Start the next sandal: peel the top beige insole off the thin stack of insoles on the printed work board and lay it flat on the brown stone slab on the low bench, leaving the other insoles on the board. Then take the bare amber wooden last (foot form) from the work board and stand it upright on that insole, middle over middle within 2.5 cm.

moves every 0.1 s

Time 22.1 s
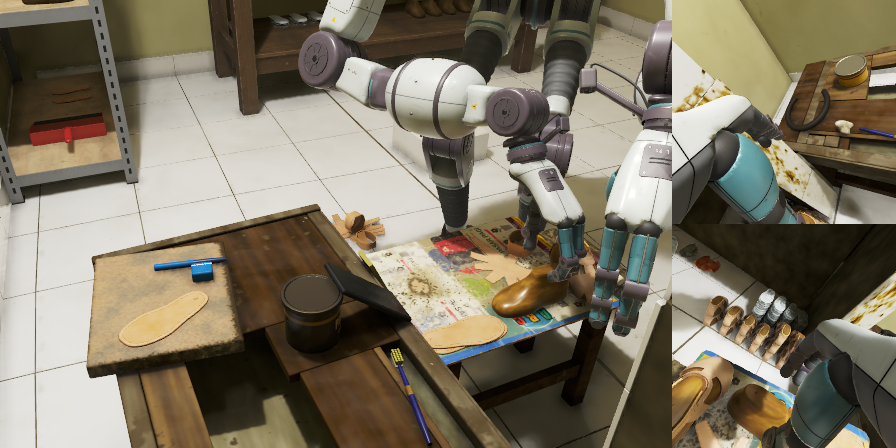C533 R594659470500600500535500406069t521513653i530603655m506603654e501609573 L583608392499600500539500592119t521513652i530370654m506370654e657606496

hold
hold
R500502500
R500504500
R500505500
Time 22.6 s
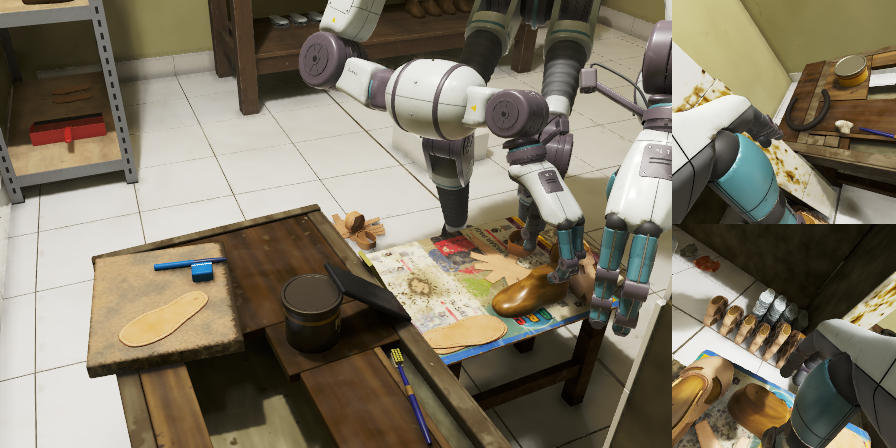C533 R594659470500600500535500406069t521513653i530603655m506603654e502609573 L583608392499600500539500592119t521513652i530370654m506370654e657606496

R500504500
R500504500
R500505500500501500500
R500505500
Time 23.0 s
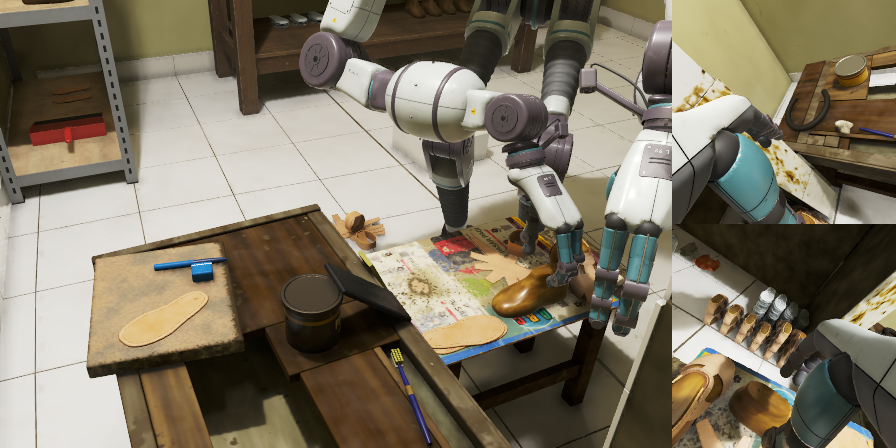C533 R594661470500600500534500406069t521513653i530603655m506603654e502610574 L583608392499600500539500592119t521513652i530370654m506370654e657606496

R500505500
R499504499
hold
hold
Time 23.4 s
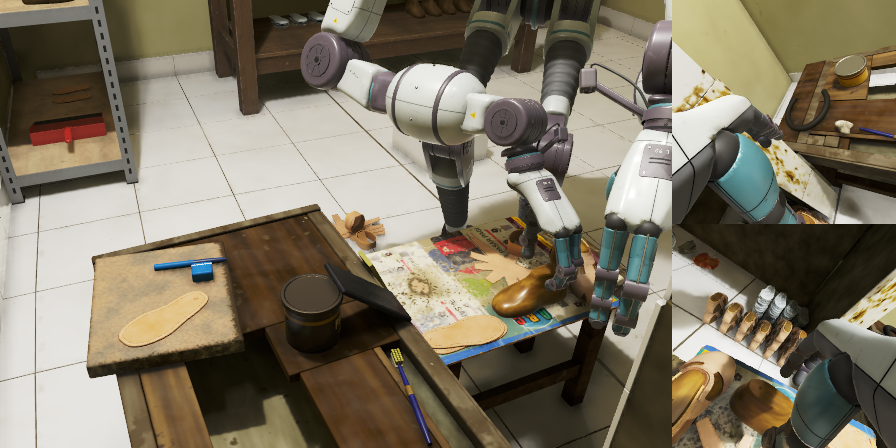C533 R594663470500600500534500406069t521513653i530603655m506603654e503610574 L583608392499600500539500592119t521513652i530370654m506370654e657606496

hold
R500509500t500503500i500496500m499497500
R501519500500501500500t500507500i500493500m499493500
R501525500t500510500i500490500m500490500e504502503
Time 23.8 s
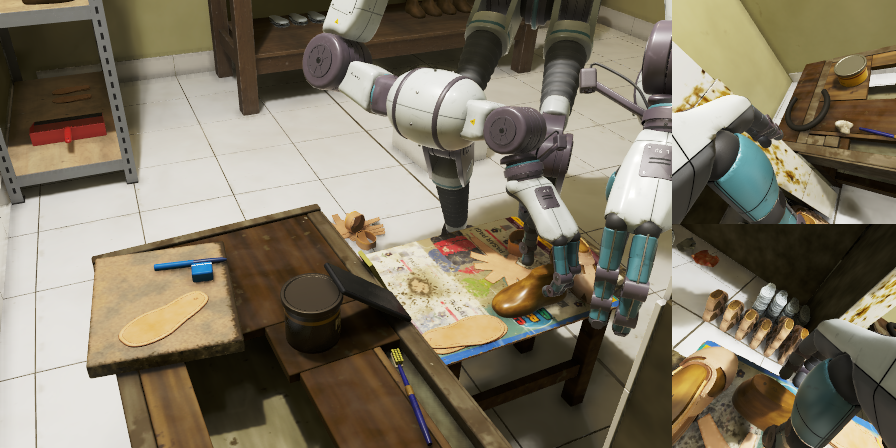C533 R594668469500600500533500406061t521517653i530598655m505598654e504610575 L583608392499600500539500592119t521513652i530370654m506370654e657606496

R501524500t500511500i500489500m500489500e503501502
R500519500t500510500i500489500m500489500
R500513501t500509500i500489500m500489500
R499507500t500497500i500489500m500502500
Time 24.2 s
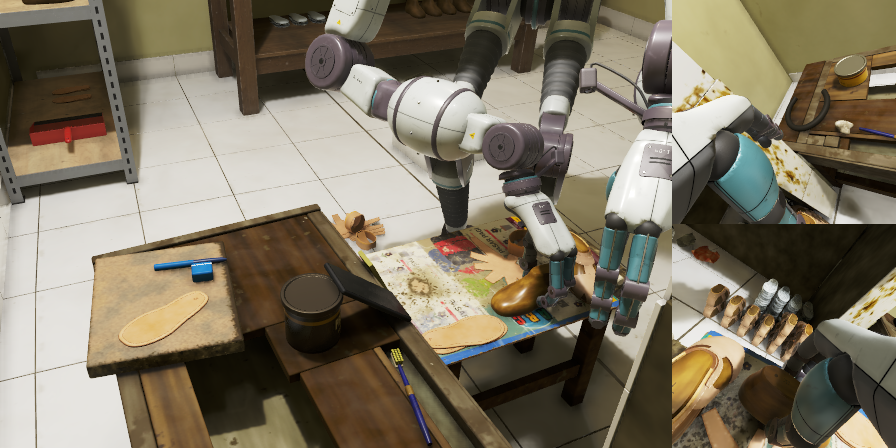C533 R594674469500600500533500406044t521524654i530588655m506590655e505611576 L583608392499600500539500592119t521513652i530370654m506370654e657605496

R499505501t500505499i500498499m500498499
Rt501513497i500495498m500497498
Rt501521496i500493497m500494498
Rt501519497i500491498
Ri500489498m500492499
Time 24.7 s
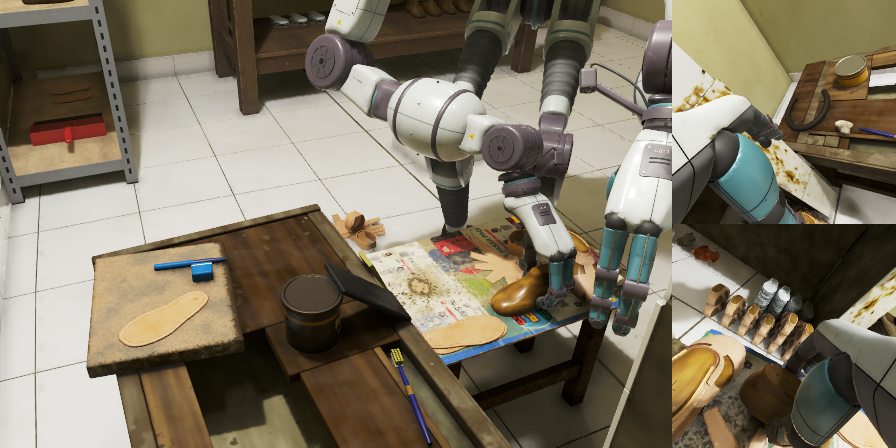C533 R594675470500600500533500406044t521525653i530588654m505591654e505611576 L583608392499600500539500592119t521513652i530370654m506370654e657605496

R499501500
R499499500
R499495500
R499488500
R500480500
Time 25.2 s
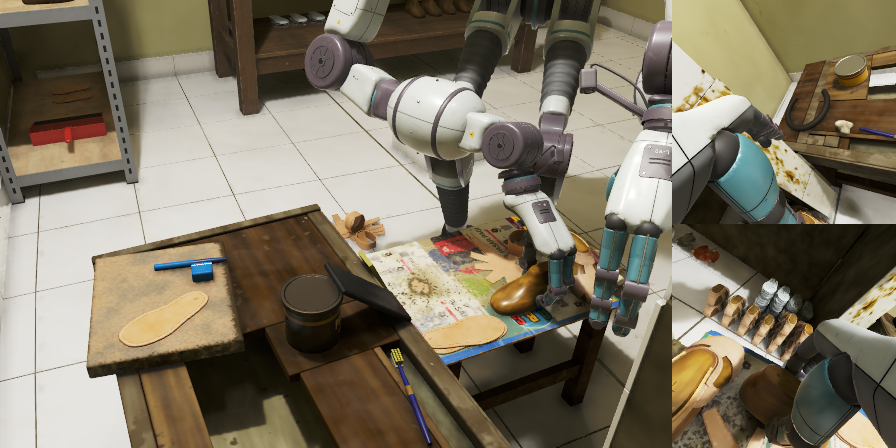C533 R594674470500600500533500406044t521524653i530587655m505590655e504611576 L583608392499600500539500592119t521513652i530370654m506370654e657605496

R500475500
R501474500e494497495
R501477500t502519496i499488497m501491497
R500486500
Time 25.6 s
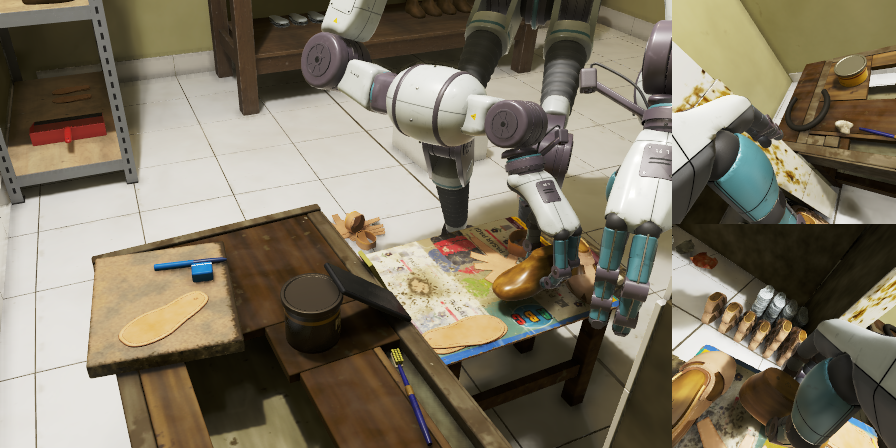C533 R594664470500600500533500406043t521525653i530587654m505590655e503610574 L583608392499600500539500592119t521513652i530370654m506370654e657605496

R500494500
hold
hold
R493490500500499500500
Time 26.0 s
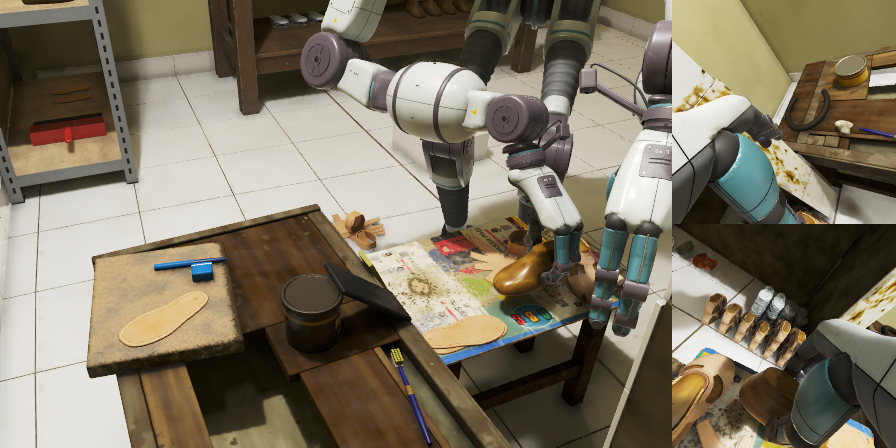C533 R594662470500600500533500406042t522525653i529587654m506589655e503610574 L583608392499600500539500592119t521513652i530370654m506370654e657605496

R484481501500497500500
R470477503500496500500
R460480506500496500500e459481507
R452483509500495500500e452476512
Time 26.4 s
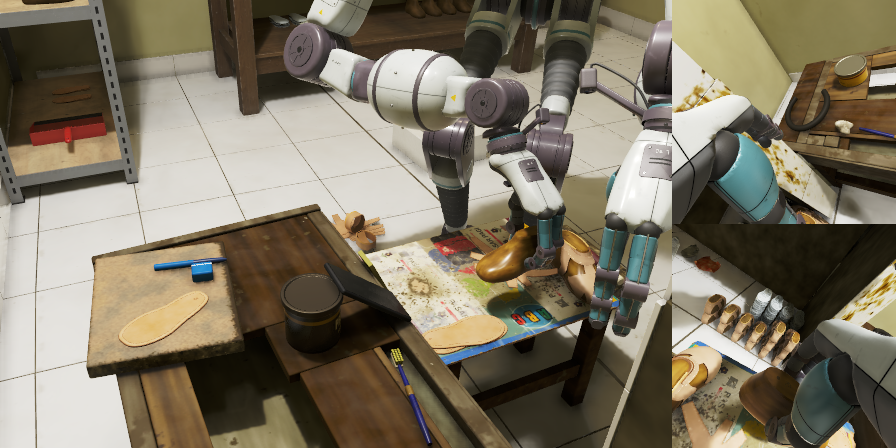C533 R583654471500600500537500407042t522525653i529587654m506589655e491605575 L583608392499600500539500592119t521513652i530370654m506370654e657605496

R448485511500495500500e450472515
R446488513501495500500
R444489512500495500500
R444491510500494500500
